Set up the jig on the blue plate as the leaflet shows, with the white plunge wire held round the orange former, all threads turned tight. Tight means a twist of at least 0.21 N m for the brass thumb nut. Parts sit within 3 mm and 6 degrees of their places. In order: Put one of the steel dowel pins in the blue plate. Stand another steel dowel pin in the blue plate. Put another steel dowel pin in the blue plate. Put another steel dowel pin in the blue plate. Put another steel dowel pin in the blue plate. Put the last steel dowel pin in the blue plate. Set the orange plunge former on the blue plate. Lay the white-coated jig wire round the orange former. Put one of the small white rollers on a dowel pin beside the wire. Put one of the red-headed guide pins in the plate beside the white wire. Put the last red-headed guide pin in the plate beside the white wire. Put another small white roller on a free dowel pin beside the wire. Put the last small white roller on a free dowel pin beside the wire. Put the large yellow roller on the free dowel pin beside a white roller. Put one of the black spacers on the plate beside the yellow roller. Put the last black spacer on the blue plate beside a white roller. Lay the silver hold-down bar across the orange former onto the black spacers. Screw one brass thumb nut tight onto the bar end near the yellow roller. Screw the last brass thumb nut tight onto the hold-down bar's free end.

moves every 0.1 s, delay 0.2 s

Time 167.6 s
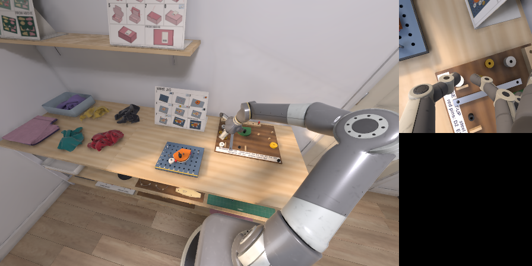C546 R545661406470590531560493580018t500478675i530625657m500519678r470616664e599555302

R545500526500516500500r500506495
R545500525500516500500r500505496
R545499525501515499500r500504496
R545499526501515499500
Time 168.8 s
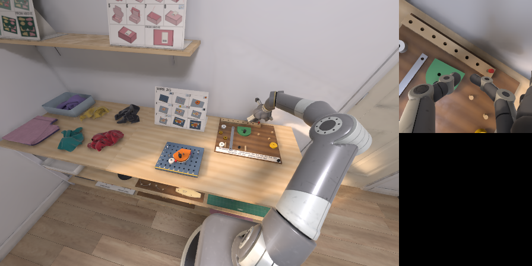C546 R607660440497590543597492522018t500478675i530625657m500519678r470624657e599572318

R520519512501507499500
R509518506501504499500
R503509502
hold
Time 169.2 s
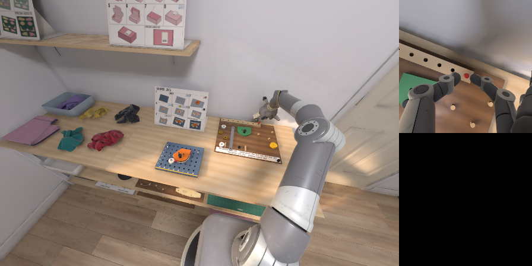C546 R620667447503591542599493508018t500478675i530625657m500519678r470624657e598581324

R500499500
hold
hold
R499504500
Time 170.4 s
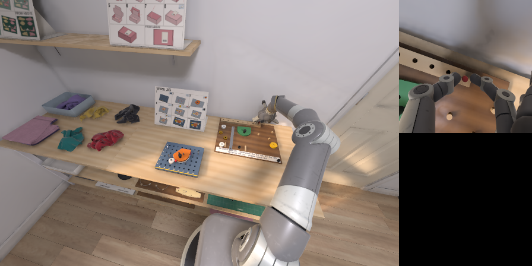C546 R620673448504590543599492507015t500479675i530625657m500518678r470624657e599584325

Rt500504501m500494500
Rt500502499i500499501m500496498
Rt500505497i500494505m500490495r500495505
Rt500508496i500493506m500485493r500493506
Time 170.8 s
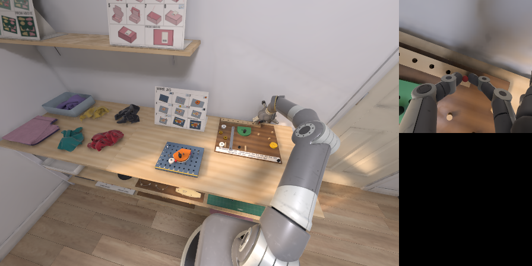C546 R620673448504590543599492507009t500482677i530625657m500514679r470624657e599584325

Rt500509496i500492506m500486494r500493506
Rt500509496i500492506m500486494r500492506
R500497500i500492506r500492506
R500486500i500492505r500492506
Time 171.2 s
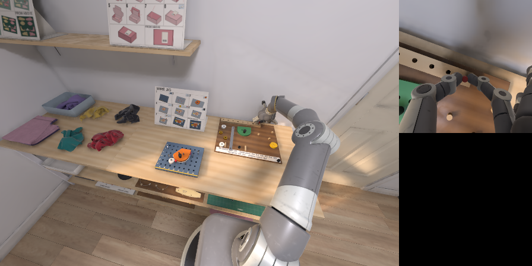C546 R620673448504590543599492507007t500483675i530616664m500513678r470617664e599584325

R498474498500499500500i500492505r500492505
R491470491500493500500i500492505r500492505
R482473483500485500500i500492505
R474482476500478500500i500492505r500494503
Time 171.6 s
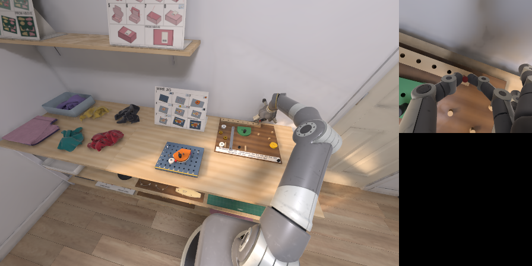C546 R619665447504590543599492509007t500483675i530607670m500513678r470607670e598579322

R467490471499474500500i500493504
R463497468499471500500r500496502e519490475
R462499468500469501500i500498501r500495502
R462500468500469501500
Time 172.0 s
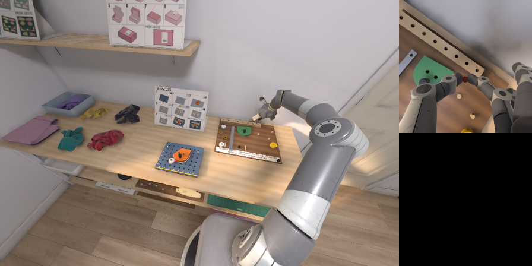C546 R604659434488590541588490547007t500483675i530598676m500513678r470600674e605570311

R460500470499470501500
R458500471499470501500i500499500r500498501
R459501472499469501500
R459501472499469501500
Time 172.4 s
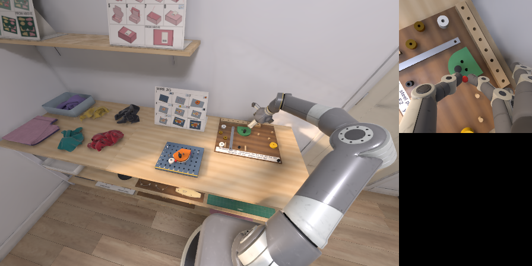C546 R589658422473590533562490578007t500483675i530597676m500513678r470596676e610569304

R458500473499469501500t500509497i500498500e503507502
R457500474499469501500e501508506
R457500475499469500500e497506509
R456500475499469500500
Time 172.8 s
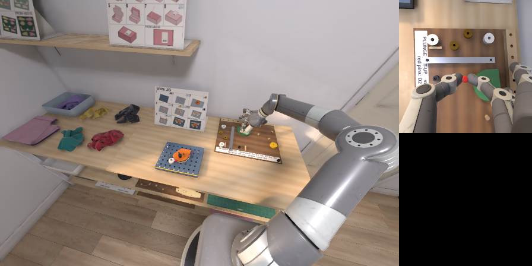C546 R570658410461590517520491597007t500483675i530595676m500513678r470595676e611570304

R456500475499470501500
R456501476499470501500
R456501476499470500500
R455500476499470500500
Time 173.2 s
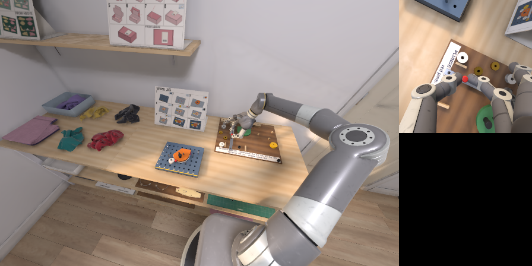C546 R549659397457590494469491594007t500483675i530594676m500513678r470595676e607571310

R455499476500470500500e481503520
R456500477500470500500
R456500477499470500500
R454500477499470500500
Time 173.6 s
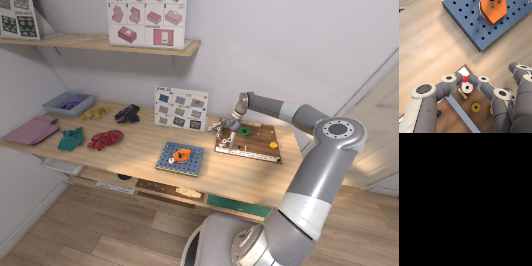C546 R529659386465590476429491570007t500483675i530594676m500513678r470595676e598572318

R454499478500471500500
R454499478500471500500e465503522
R453500479500470500500e462504521
R452501480500470500500e457503520
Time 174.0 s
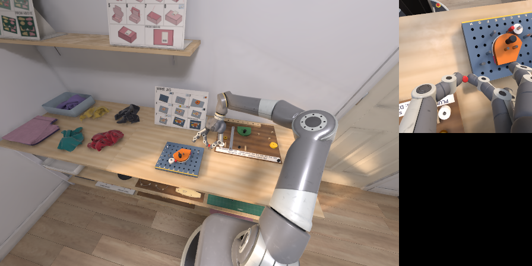C546 R512658377477590464407491537007t500483675i530594676m500513678r470595676e584572327

R452500480500471500500e453503518
R452500481500471500500e450503515
R453502482500472500500e449504513
R456507484500474500500e452507511
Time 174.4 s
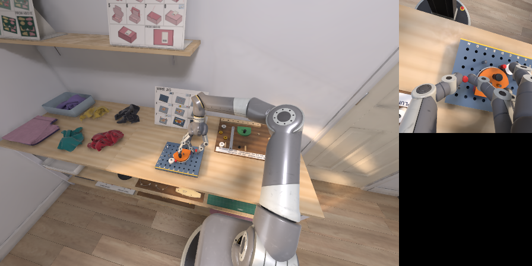C546 R491658368496590457401491491007t500483675i530594676m500513678r470595676e563573335

R462513486500477500500
R476519491500485500500
R488521495501493500500
R497515499
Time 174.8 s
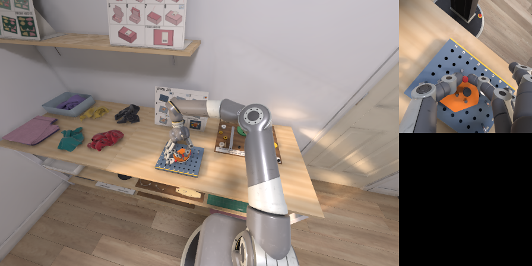C546 R473664361513590459412492454007t500483675i530594676m500513678r470595676e545578339

R499505500500500501500
hold
R501499500
hold
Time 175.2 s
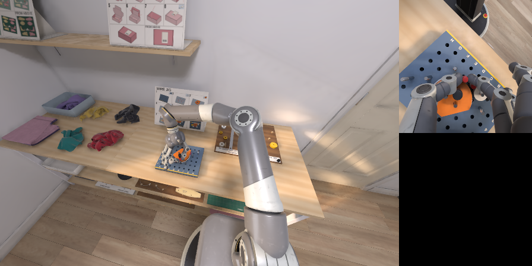C546 R471668360514590459413492452007t500483675i530594676m500513678r470595676e544580340

R501501499
R501502498
hold
hold
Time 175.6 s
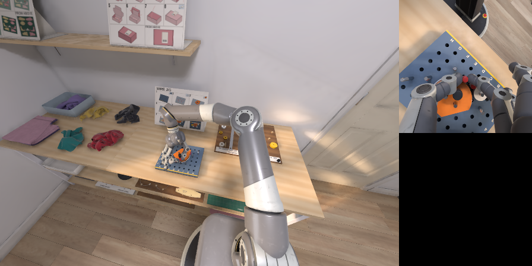C546 R471668360513590459413491452007t500483675i530594676m500513678r470595676e544580340

hold
R500501500
R500503500
R500505500
R500506500
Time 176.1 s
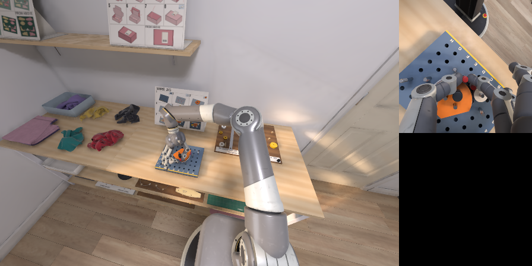C546 R471669360513590459413491452007t500483675i530594676m500513678r470595676e544580340

R500506500
R501506500
hold
R500501500
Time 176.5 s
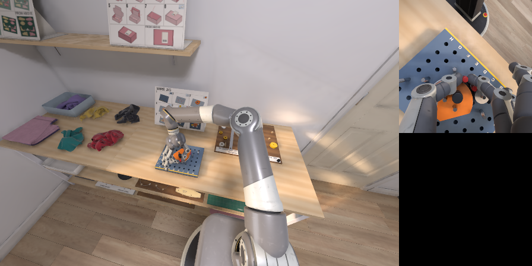C546 R472672360514590459413491452007t500483675i530594676m500513678r470595676e544581341

hold
hold
Rt500507497m500490496
Rt500502499m500497499
Rt500499500m500501500
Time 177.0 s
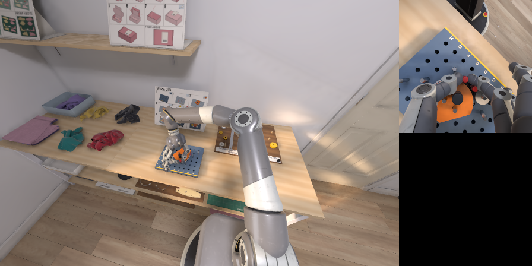C546 R471672360513590459413491452007t500483675i530594676m500513678r470595676e544581341

Rt500498500m500502500
Rt500497500m500502500
hold
Rt500499500i500507497m500502500r500507497
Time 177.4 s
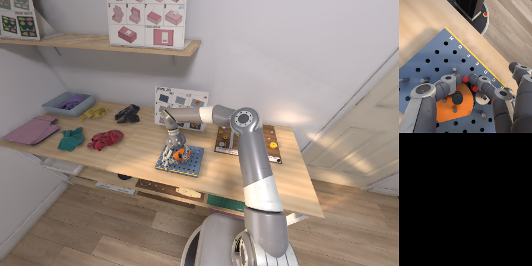C546 R471672360513590459413491452011t500481676i530594676m500515678r470595676e544581341

Ri500515492m500502500r500517491
Ri500521488m500502500r500517490
Ri500519488r500516490
R501498500i500515489r500513490
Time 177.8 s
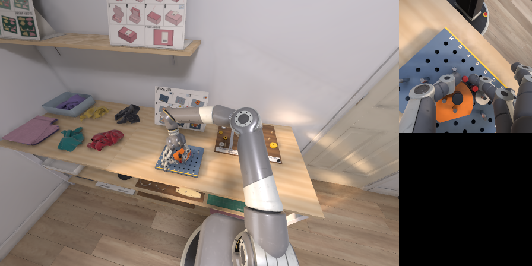C546 R471672360513590459413491452015t500479676i530604671m500517678r470606671e544581341

R504487501501499500500i500509493r500511491e504494497
R509476504502497500500t500496500i500506495m500504500e507487494
R520477511503493501500t500487500m500513500
R532486518505489503500t500487500m500514500r500502498
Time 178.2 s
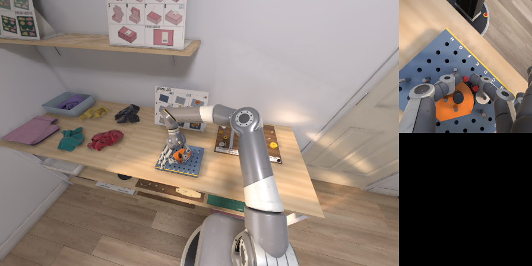C546 R473667361514591461414492450017t500479676i530623658m500519678r470623659e546578340

R540494521506487503500t500490500m500510500
R543498522507487503500
R543501523507486504500e532491490
R544503524507486504500e534494490
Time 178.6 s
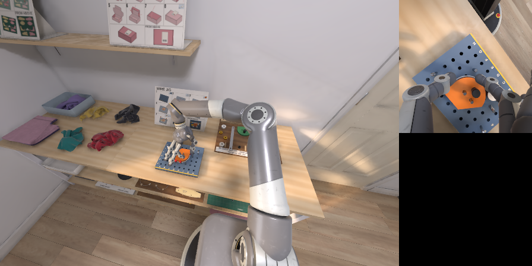C546 R487663369516594470423493436042t500467676i530624657m500532678r470624657e557571335

R545503524506486505500e534494489
R545503524506486505500e535495487
R545503524506486505500e535498486
R544503524506486506500e535500486
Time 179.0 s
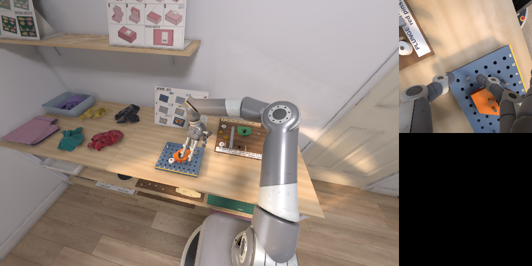C546 R507665380514598483439495421044t500466676i530624657m500533678r470625657e572569330

R544503524506487506500e534502486
R544504523506487506500e533506486
R541507522505487506500e531510488
R536511520504489505500e526512492
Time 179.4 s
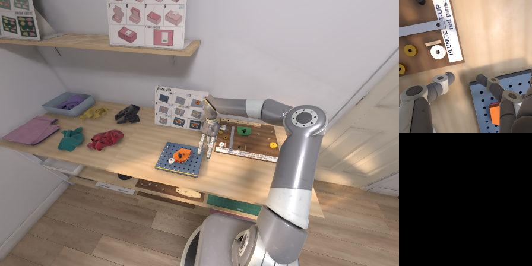C546 R527666391507600494458498409044t500466676i530624657m500533678r470625657e588570324

R524517514502493504500e518514497
R513521507501497502500e511514501
R505514503501499500500
R501504500
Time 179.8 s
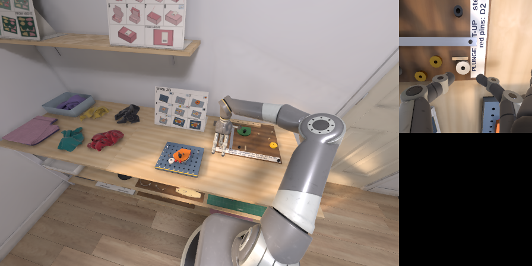C546 R540672398500600499472499404044t500466676i530624657m500533678r470625657e596576322

hold
hold
R500504500
R500508499
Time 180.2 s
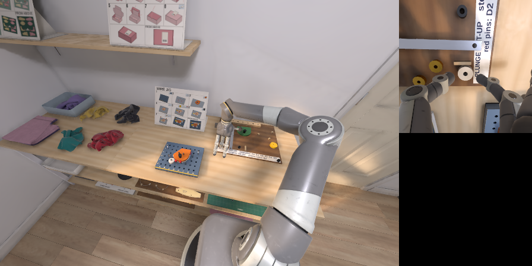C546 R541674398500600500472500404044t500466676i530624657m500533678r470625657e596576322

R500510499
R500510499
R500508500
R500504500
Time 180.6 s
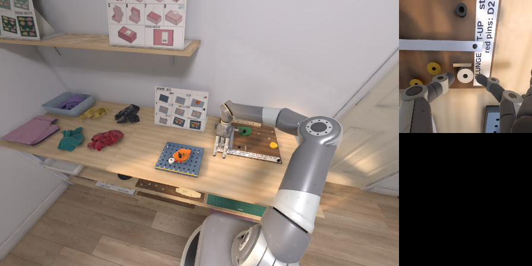C546 R541678398500600500472500404044t500466676i530624657m500533678r470625657e597578323

R500501500
Rt500504500m500496500
Rt500505500m500495500
Rm500495500
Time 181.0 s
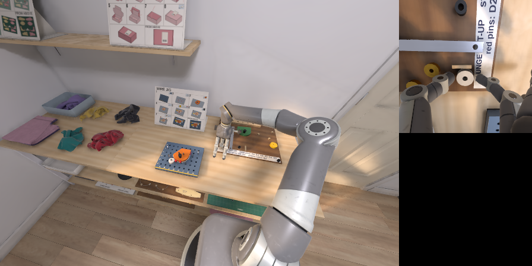C546 R541680398500600500472500404041t500467676i530624657m500531678r470625657e597579323

Rt500505500m500495500
Rt500505500m500495500
Rm500495500
Rt500501500m500497499
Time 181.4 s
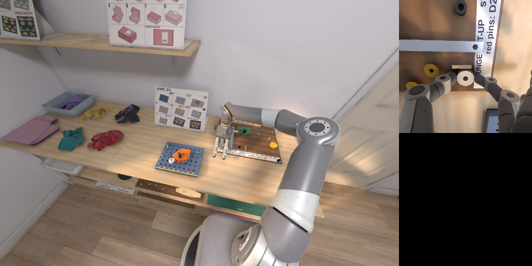C546 R541679398500600500472500404032t500472676i530624657m500527678r470625657e597579323

Rt500504498i500497503m500491497r500496503
Rt500508497i500493506m500486495r500493506
Rt500509497i500493506m500485495r500492506
Ri500492506r500492506
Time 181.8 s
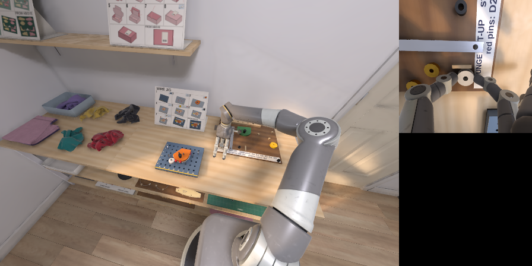C546 R541680398500600500472500404029t500473675i530620661m500525678r470620661e597579323

Ri500492506r500492506
Ri500492506r500492505
Ri500492505r500492505
R499498499i500492505r500492505
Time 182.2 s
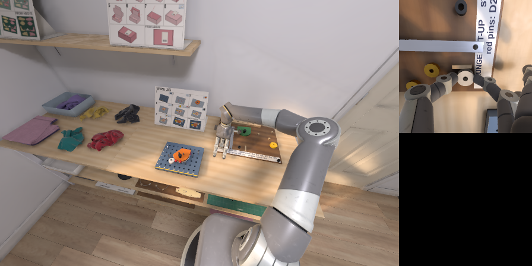C546 R541680398500600500472500404029t500473675i530611668m500525678r470610668e597579323

R495487497500501500500i500492505r500493504
R489475493500503500500i500492505r500493504
R478475485500505500500i500494503r500493504e495485494
R466481478500508500500e493488497
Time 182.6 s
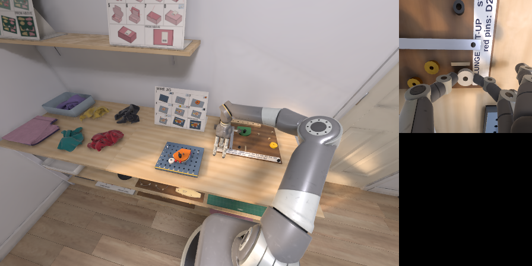C546 R538674397500600500470500405029t500473675i530602673m500525678r470602672e595575322

R459487473500510500500r500494503
R456490471500510500500i500497501
R456492471499510500500
R456492471499511501500e484493505
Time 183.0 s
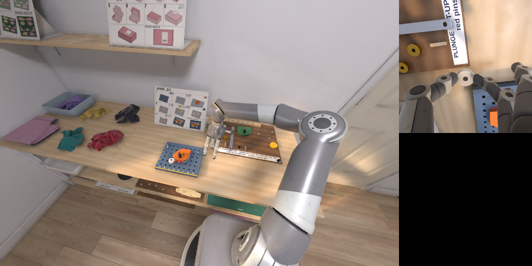C546 R519667384501600501455501411029t500473675i530597675m500525678r470595676e591569321

R456492471500511501500e484494505
R457492470500511500500e480493506
R456492471499510500500e477494507
R456493472499510501500e476495507
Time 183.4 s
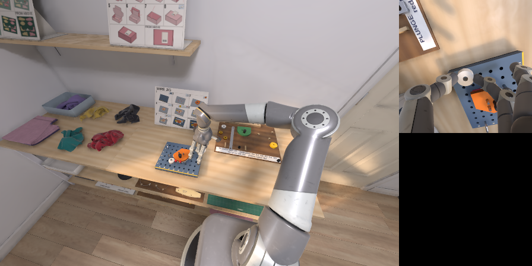C546 R502664373500600501442501419029t500473675i530596676m500525678r470594676e582565324

R458497472500510501500e476497508
R463502475500509500500e477500509
R474512483500506500500
R485519490500504501500
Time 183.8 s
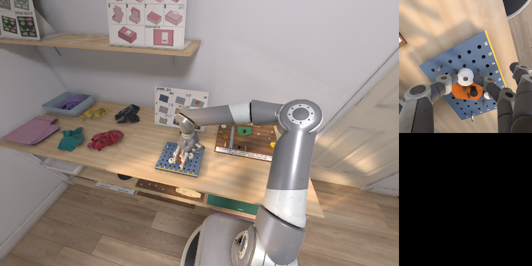C546 R483663361501600501430501428029t500473675i530596676m500525678r470594676e571564327

R493513495
hold
hold
hold
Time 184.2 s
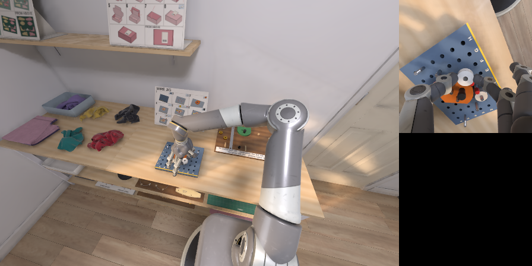C546 R479668358500600501428500431029t500473675i530596676m500525678r470594676e568566330

R501502501
R501504501
R501504501499500499500
R500504500
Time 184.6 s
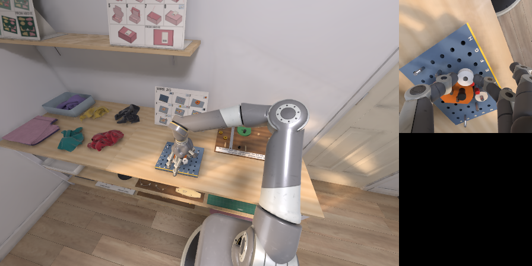C546 R479669358500600501428500431029t500473675i530596676m500525678r470594676e568567330

R500505500500500500500
R501507500
R500508500
R500509500
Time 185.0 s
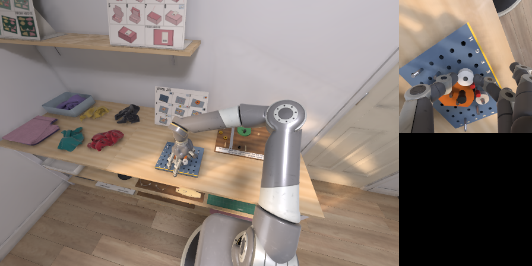C546 R479671358500600500428500431029t500473675i530596676m500525678r470594676e567568331

R500509500
R500507499
R500504499
hold
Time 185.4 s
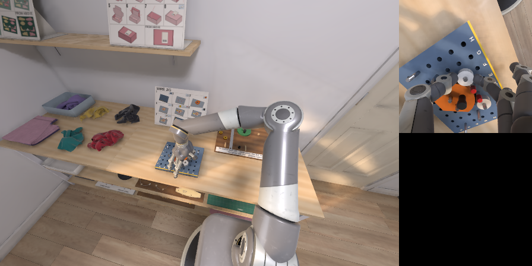C546 R479675358500600500428500431029t500473675i530596676m500525678r470594676e567569332

hold
Rt500507498i500499500m500490497
Rt500502499m500496499
Rt500499500i500501500m500501500
Rt500498500i500501500m500502500
Rt500497500m500503500
Rt500497500
Ri500505497m500502500r500506497
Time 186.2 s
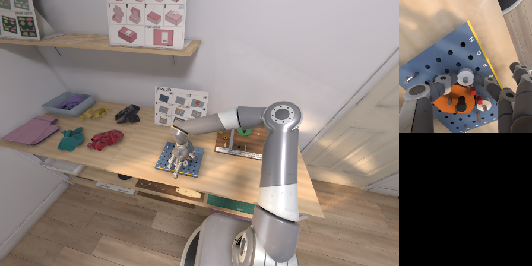C546 R479676358500600500428500431034t500471675i530596676m500527678r470594676e567569332

Rt500498500i500516491m500502500r500516492
Ri500519489r500517491
Ri500519488r500516490
R500498501i500513490r500514489
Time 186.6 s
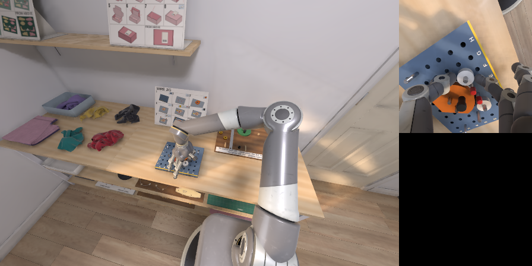C546 R479676358500600500428500431038t500468676i530610668m500530678r470608670e567569332

R501485502500502500500i500508493r500512491e503496496
R503473503500506500500t500498500i500505496m500503500e505490492
R508474509500516500500i500503497r500504497e506488491
R513482516499526499500t500498500m500502500r500501499e506492493
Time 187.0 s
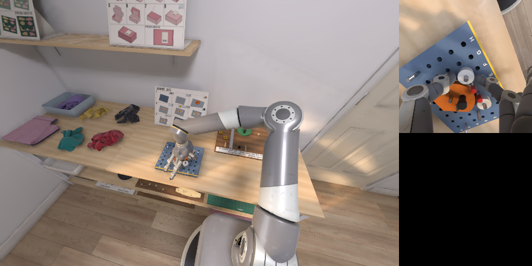C546 R480671358500600500426500433039t500468676i530622659m500530678r470622659e568567330

R515492519499530499500i500501499
R516498520499531500500
R516499519499532500500r500503497
R516500519499532500500e506502500
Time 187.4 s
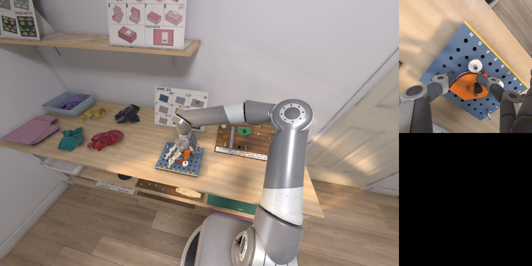C546 R486664366501600498404500472044t500466676i530625657m500533678r470622660e571565328

R515500519499531500500e506504501
R516501519499531500500e505503500
R516501519499531500500e505502499
R515500519499531500500e505502499
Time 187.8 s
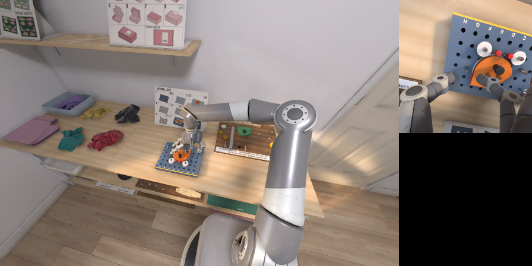C546 R493665375499600496402500521044t500466676i530625657m500533678r470622659e573566327

R516500519499531500500e506502499
R516500519500531500500e506502499
R516500519500530501500
R516500519500530501500
